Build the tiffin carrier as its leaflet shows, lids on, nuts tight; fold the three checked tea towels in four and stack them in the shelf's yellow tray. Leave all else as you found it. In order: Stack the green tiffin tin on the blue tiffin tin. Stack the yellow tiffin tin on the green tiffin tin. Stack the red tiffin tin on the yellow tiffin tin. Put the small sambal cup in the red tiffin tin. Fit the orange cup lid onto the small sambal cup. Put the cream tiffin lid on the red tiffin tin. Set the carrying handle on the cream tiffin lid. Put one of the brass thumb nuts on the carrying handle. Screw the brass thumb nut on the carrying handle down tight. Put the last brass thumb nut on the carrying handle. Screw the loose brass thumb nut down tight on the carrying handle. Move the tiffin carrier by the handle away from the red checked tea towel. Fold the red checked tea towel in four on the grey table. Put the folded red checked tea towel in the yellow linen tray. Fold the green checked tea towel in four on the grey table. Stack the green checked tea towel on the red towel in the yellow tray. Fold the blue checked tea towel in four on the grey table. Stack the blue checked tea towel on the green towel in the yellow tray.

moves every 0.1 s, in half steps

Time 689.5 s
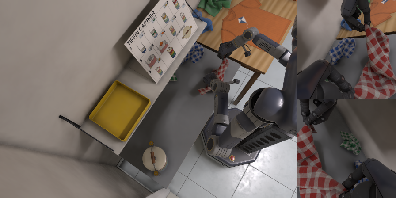C569 R576826433500600500400500494000t513539625i521547625m508550626r490543556l478542551e656777385 L552825388500600500526500403000t515461625i522454624m508451627r489458556l478458551e545770286

R482448468500522500500 L463452456500474500500
R482448468500524500500 L460452455500474500500
R482446468500524500500 L460452455497474500500
R482446468499524501500 L460452455497476500500
R483448467499524501500 L463452456500476500500
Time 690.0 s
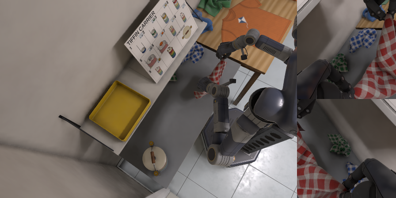C569 R571811425500600500401500516000t513539625i521547625m508550626r490543556l478542551e662775385 L541811376500600500549500413000t515461625i522454624m508451627r489458556l478458551e545765275

R485450468500522500500 L463452456500474500500
R487454471500520500500 L465456458499476501500
R489462475500516500500 L469462466499480501500e515494481
R491472481500512500500 L477470475500484500500
R495480488500510500500 L485480481500488500500
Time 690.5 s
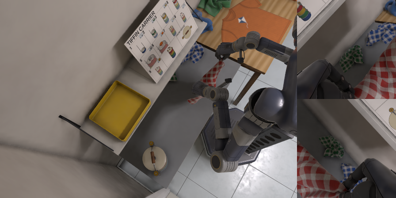C569 R567801418500600500405500531000t513539625i521547625m508550625r490543556l478542551e661775387 L532801367500600500565500424000t515461625i522454624m508451627r489458556l478458551e547762269

R499490496 L493490490
hold
hold
hold
hold
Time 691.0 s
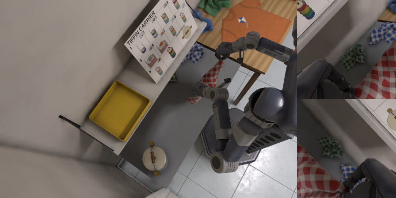C569 R566800418500600500405500533000t513539625i521547625m508550625r490543556l478542551e660775387 L531800366500600500566500424000t515461625i522454624m508451627r489458556l478458551e548762268

hold
hold
R504500499 L504498502
hold
hold
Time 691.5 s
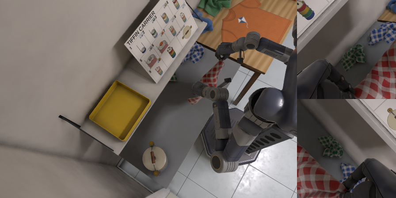C569 R567801418500600500405500533000t513539625i521547625m508550625r490543556l478542551e661775387 L532800366500600500566500424000t515461625i522454624m508451627r489458556l478458551e548762268

hold
hold
hold
hold
hold
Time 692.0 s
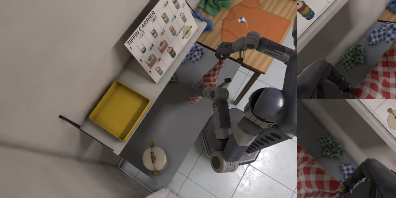C569 R567801418500600500405500533000t513539625i521547625m508550625r490543556l478542551e661775387 L532800366500600500565500424000t515461625i522454624m508451627r489458556l478458551e548762268

hold
hold
hold
R507498510 L493500490
R512498522 L483500481
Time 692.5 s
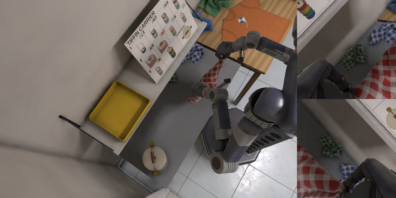C569 R567801419500600500405500533000t513539625i521547625m508550625r490543556l478542551e661775387 L530800365500600500565500424000t515461625i522454624m508451627r489458556l478458551e548761267

R514498530499500501500 L475498472
R514498536 L472498469
R512498532 L476498473
R511498525 L481500479
R508500515 L491500487
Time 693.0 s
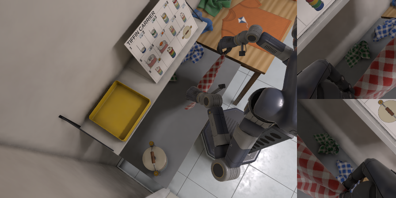C569 R570800427500600500405500532000t513539625i521547625m508550625r490543556l478542551e659776385 L524800358500600500565500424000t515461625i522454624m508451627r489458556l478458551e547755260

hold
hold
hold
hold
hold
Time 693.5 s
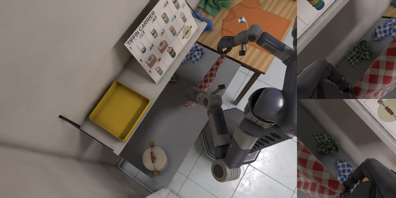C569 R570800428500600500405500533000t513539625i521547625m508550625r490543556l478542551e658776385 L523800358500600500565500424000t515461625i522454624m508451627r489458556l478458551e547754259

hold
hold
hold
hold
hold
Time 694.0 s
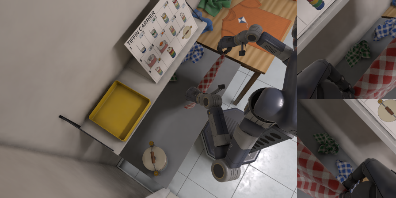C569 R570800427500600500405500533000t513539625i521547625m508550625r490543556l478542551e658776385 L523800358500600500565500424000t515461625i522454624m508451627r489458556l478458551e547754259

hold
hold
hold
hold
hold
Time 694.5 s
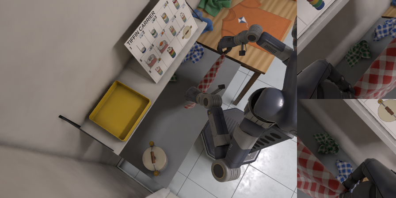C569 R570800427500600500405500533000t513539625i521547625m508550625r490543556l478542551e658776385 L523800358500600500565500424000t515461625i522454624m508451627r489458556l478458551e547754259

hold
hold
hold
hold
R500498503 L499498501 B499500500
R496498504 L496498504 B497500500
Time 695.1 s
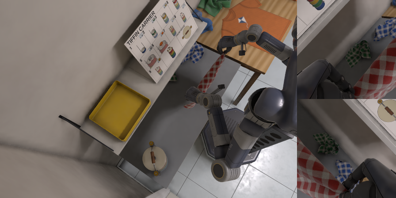C569 R570800428500600500405500533000t513539625i521547625m508550625r490543556l478542551e658776385 L523800358500600500565500424000t515461625i522454624m508451627r489458556l478458551e547754260

R493500507 L493500507 B494500500
R491500508 L491498508 B492500500
R488498508 L490498509 B490500500
R485498511 L484498512 B488500500
R481498515 L479498513 B487500500
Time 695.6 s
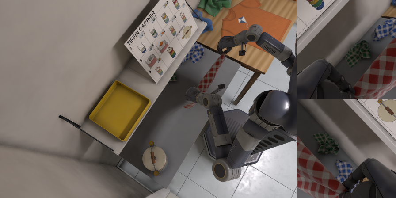C569 R570800428500600500405500533000t513539625i521547625m508550625r490543556l478542551e657778385 L523800358500600500566500424000t515461625i522454624m508451627r489458556l478458551e548756260

R479498516 L478498514 B486500500
R476500516 L476500516 B485500500
R476500516 L478500517 B485500500
R476498516 L479498516 B485500500
R478498517 L478498514 B485500500
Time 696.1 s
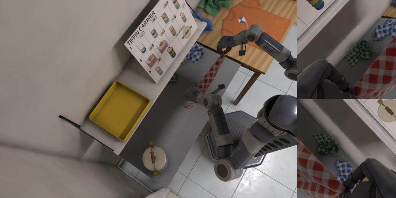C569 R570800428500600500405500532000t513539625i521547625m508550625r490543556l478542551e655780384 L523800358500600500565500424000t515461625i522454624m508451627r489458556l478458551e551757260

R479500516 L478498514 B485500500
R479500513 L479500516 B486500500
R481498512 L482500513 B488500499
R485498511 L485498511 B489500499
R488500511 L487498509 B491500500
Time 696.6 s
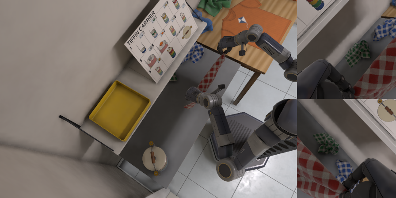C569 R570800428500600500405500533000t513539625i521547625m508550625r490543556l478542551e654780382 L524800358500600500565500424000t515461625i522454624m508451627r489458556l478458551e553757261

R491500508 L491498508 B493500501
R494498505 L494498505 B495500500
L497500503
hold
hold
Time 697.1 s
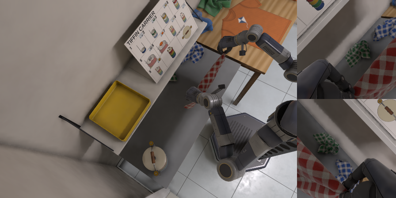C569 R570800428500600500405500533000t513539625i521547625m508550625r490543556l478542551e654781382 L523801358500600500565500424000t515461625i522454624m508451627r489458556l478458551e553757261

hold
hold
R504496499e494506503 L504496499e496504501
Re490516504 Le491512502
Re484526506 Le489518502
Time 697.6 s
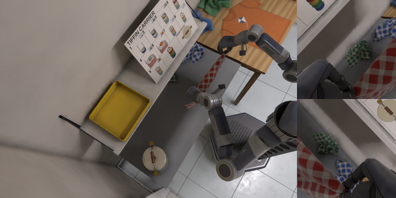C569 R571800428500600500405500533000t513539625i521547625m508550625r490543556l478542551e653782382 L524800358500600500565500424000t515461625i522454624m508451627r489458556l478458551e553759261

Re481532509 Le486522502
Re478534509 Le484524503
Re478534509 Le484524503
R501498499e478530509 L501498499e487520504
R503500500e483522508 Le489516502
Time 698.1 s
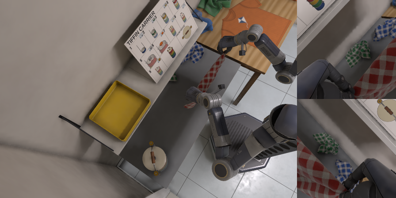C569 R570800428500600500405500533000t513539625i521547625m508550625r490543556l478542551e648791384 L523800358500600500565500424000t515461625i522454624m508451627r489458556l478458551e549765261

Re488514505 L503500500
hold
hold
hold
hold
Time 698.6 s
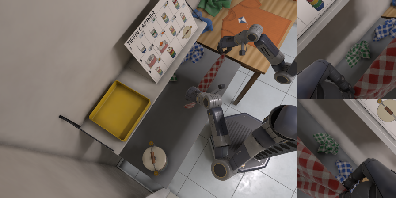C569 R570800428500600500405500533000t513539625i521547625m508550625r490543556l478542551e647793385 L523800358500600500565500424000t515461625i522454624m508451627r489458556l478458551e548766262

hold
hold
R493508504 L494508503
R483518508 L483518508
R470528511 L471528513
R461536514 L462536515
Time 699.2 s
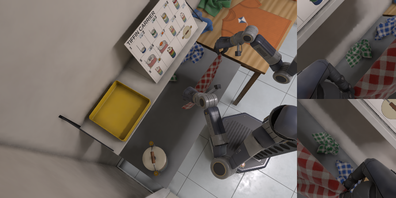C569 R566804429500600500405500533000t513539625i521547625m508550625r490543556l478542551e645793385 L519804360500600500565500424000t515461625i522454624m508451627r489458556l478458551e548767263

R457542518 L457540518
R455542519 L454542517
R457542518 L455542516
R455542516 L458542516
R455542516 L458542516e482496527
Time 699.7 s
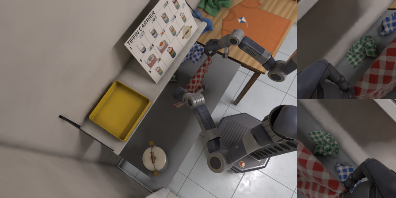C569 R552817435500600499405500533000t513539625i521547625m508550625r490543556l478542551e639792388 L505818365501600500565500424000t515461625i522454624m508451627r489458556l478458551e545768269

R460544515 L460544515e483496526
R478550506 L478550506e499508517
R500554494 L502554493e515520505
R525552483 L525550480e530524492
R540546475501500501500 L538544474e539526484
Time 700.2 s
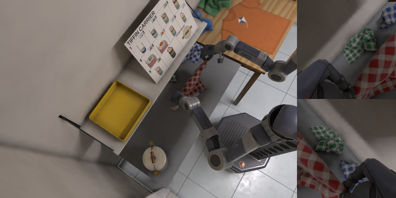C569 R550832434500600500405500533000t513539625i521547625m508550625r490543556l478542551e640792388 L504832364500600500565500424000t515461625i522454624m508451627r489458556l478458551e547770271

R544544471 L545544473e542526481
R543544472 L544544474
R541546474 L541544474
R541546474 L541546474
R541546474 L543546472
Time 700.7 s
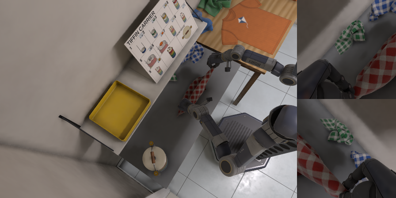C569 R562844426500600500405500533000t513539625i521547625m508550625r490543556l478542551e653793382 L515844357500600500565500424000t515461625i522454624m508451627r489458556l478458551e559777266

R543544472 L543544472
R543542472 L541540474
R541538474 L540538475
R538534476 L537534475
R537530478 L535530476
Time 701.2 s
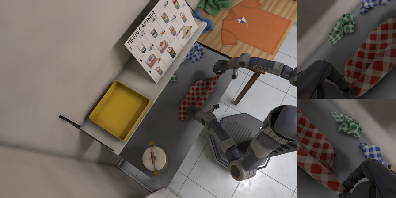C569 R572855419500600500405500533000t513539625i521547625m508550625r490543556l478542551e665792378 L525855350500600500565500424000t515461625i522454624m508451627r489458556l478458551e571780261

R535528479 L535526479
R534526478 L535524479
R534524478 L534522478e511494485
R532522479 L532522479e499490484
R528520483 L528520480e496490487
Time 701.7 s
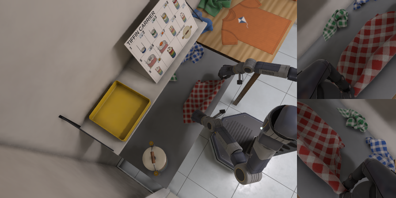C569 R581862413500600500405500533000t513539625i521547625m508550625r490543556l478542551e673790376 L534862344500600500565500424000t515461625i522454624m508451627r489458556l478458551e576779257

R523516487 L522516486e495492491
R513508494 L513508491e495494494
L506502497e496498498
hold
hold
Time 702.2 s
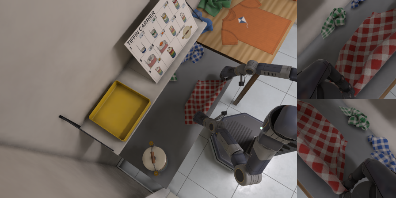C569 R583864412500600500405500533000t513539625i521547625m508550625r490543556l478542551e676789375 L536864343500600500565500424000t515461625i522454624m508451627r489458556l478458551e575778255

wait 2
R501500499 Lt502475490m497512493
Lt501485493i500501499m498504495r500500502l500501501
Lt500503498i502488502m499490498r500501504l501501503
Lt500516499i502478502m498482498r500501506l501502507
Lt500519500i502476501m499479500l501502506
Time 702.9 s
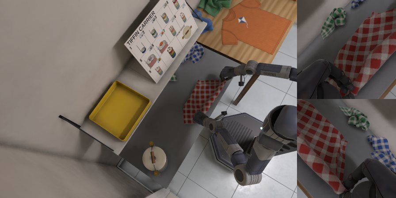C569 R583864412500600500405500533000t513539625i521547625m508550625r490543556l478542551e675789375 L536864343500600500565500424014t515468624i523440626m507438625r490459561l479460556e575778255

Li501482499
Lt500506500i500492499m500494500r500500502l500501502
Li500498500m500499500r500500502l500500502
hold
Lr500500502
hold
Lr500501501
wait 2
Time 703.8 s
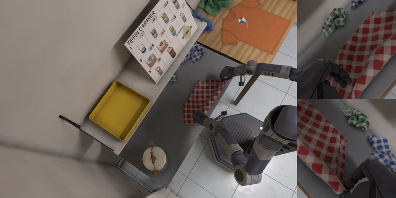C569 R583864412500600500405500533000t513539625i521547625m508550625r490543556l478542551e675789375 L536864343500600500565500424035t515478624i524428626m506428625r490459566l478461560e575778256

L500488497
L500476494t500502500i500498500m500498500e484484488
L499466493e480480483
L495462491t500503500i500498500m500498500e481478482
L488456484
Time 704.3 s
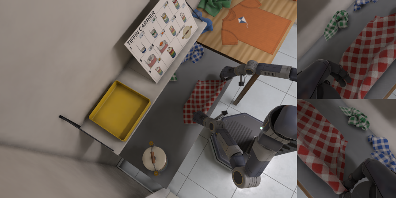C569 R583864412500600500405500533000t513539625i521547625m508550625r490543556l478542551e675789375 L535857341500600500565500424039t515480624i524426626m506426625r490460566l478461560e571774252

L481454476500504500500i500499500m500499500
L466458466500510500500
L454460455500512500500m500499500
L449462452500512500500
L450464454500514500500
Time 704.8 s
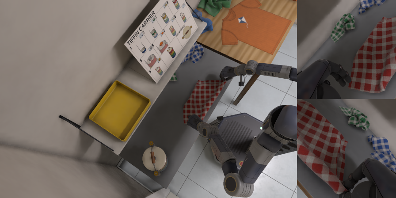C569 R583864412500600500405500533000t513539625i521547625m508550625r490543556l478542551e675789375 L525846331500600500559500419041t515481624i524426626m506425625r490460566l478461560e557756244

L457468458500512500500
L466472466500508500500t500501500i500499500
L477480475500506500500
L484486482500504500500
L492494491
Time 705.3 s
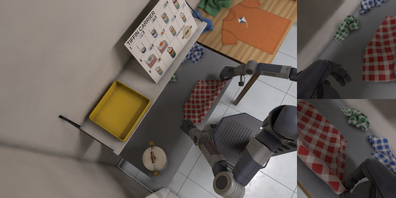C569 R583864412500600500405500533000t513539625i521547625m508550625r490543556l478542551e676789375 L516839323500600500552500415042t515482624i524425626m506425625r490460566l478461560e545738243

hold
hold
hold
R500486500
R496470498501498501500 L503498500
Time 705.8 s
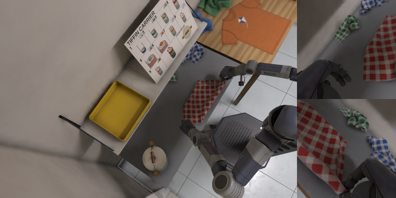C569 R582862412500600500405500532000t513539625i521547625m508550625r490543556l478542551e676789375 L515839323500600500552500415042t515482624i524425626m506425625r490460566l478461560e544737244

R492454494
R488440492500496503500
R486428494500496506500
R485418492501496504500
R483414491501494504500
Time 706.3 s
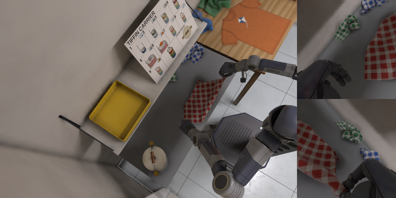C569 R578843410496600501404496529000t513539625i521547625m508550625r490543556l478542551e677788375 L515839323500600500552500415042t515482624i524425626m506425625r490460566l478461560e544737244

R482414492501494507500
R482414492501494507500
R483414493502494509500
R485414495502494511500
R485412495501494513500
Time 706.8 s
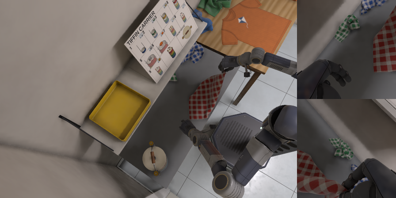C569 R572819408487599503404487523000t513539625i521547625m508550625r490543556l478542551e675789376 L515839323500600500552500415042t515482624i524425626m506425625r490460566l478461560e544737244

R488412495502494514500
R489414497502494517500
R487414498502494517500
R489414499502494520500
R489412499503494521500
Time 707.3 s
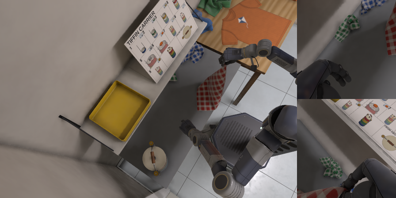C569 R568797407473596504405473517000t514539625i521547625m508550625r490543556l478542551e671790377 L515839323500600500552500415042t515482624i524425626m506425625r490460566l478461560e544737244

R489414499503494521500
R489414499502494520500
R490414501502492520500
R489414499503492521500
R489416499503494521500
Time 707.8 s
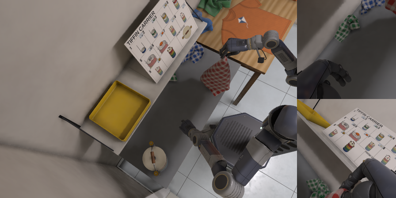C569 R563771407453588505413452510000t513539625i521547625m508550625r490543556l478542551e661792380 L515839323500600500552500415042t515482624i524425626m506425625r490460566l478461560e544737244

R492424500502494517500
R493436501502494514500
R494454500502496511500
R499468499500498508500
R501482499
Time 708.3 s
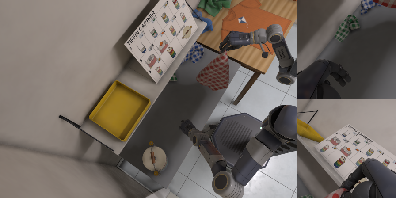C569 R560757407443582504418443506000t513539625i521547625m508550625r490543556l478542551e650793384 L515839323500600500552500415042t515482624i524425626m506425625r490460566l478461560e544737244

R503494500500500503500
hold
hold
hold
hold
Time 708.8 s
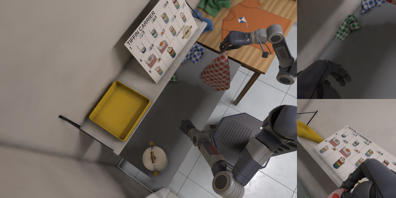C569 R560757407443582504418443506000t513539625i521547625m508550625r490543556l478542551e650793384 L515839323500600500552500415042t515482624i524425626m506425625r490460566l478461560e544737244

hold
hold
hold
R504498502
hold
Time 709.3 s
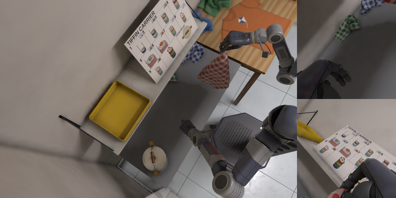C569 R560757407443582504418443506000t513539625i521547625m508550625r490543556l478542551e650793384 L515839323500600500552500415042t515482624i524425626m506425625r490460566l478461560e544737244

hold
hold
hold
hold
hold
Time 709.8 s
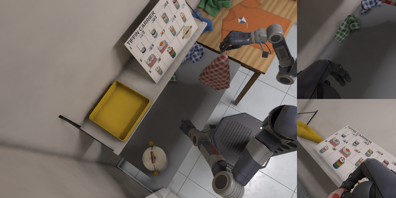C569 R560757407443582504418443506000t513539625i521547625m508550625r490543556l478542551e650793384 L515839323500600500552500415042t515482624i524425626m506425625r490460566l478461560e544737244

hold
hold
hold
hold
hold
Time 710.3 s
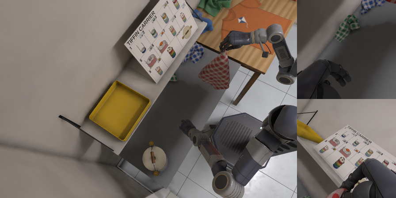C569 R560757407443582504418443506000t513539625i521547625m508550625r490543556l478542551e650793384 L515839323500600500552500415042t515482624i524425626m506425625r490460566l478461560e544737244

hold
hold
hold
hold
hold
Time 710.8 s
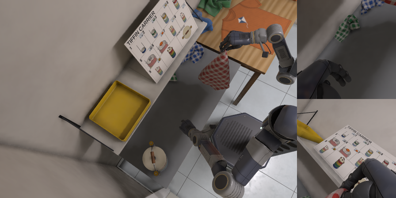C569 R560757407443582504418443506000t513539625i521547625m508550625r490543556l478542551e650793384 L515839323500600500552500415042t515482624i524425626m506425625r490460566l478461560e544737244

hold
hold
hold
hold
hold
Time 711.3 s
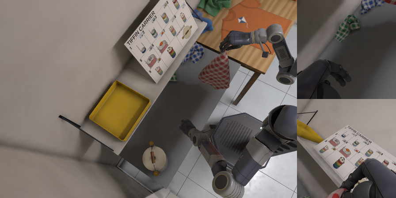C569 R560757407443582504418443506000t513539625i521547625m508550625r490543556l478542551e650793384 L515839323500600500552500415042t515482624i524425626m506425625r490460566l478461560e544737244

hold
hold
hold
hold
hold
